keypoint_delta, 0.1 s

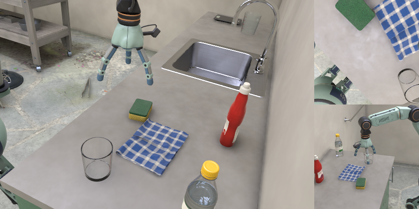R -55 356 678, -1 100 1, 3 1 -100, 142, tips 0 -82 146, 71 41 147, -71 41 147. Camera 1469, 6 56 82, 99 -11 0

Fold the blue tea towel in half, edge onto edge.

done
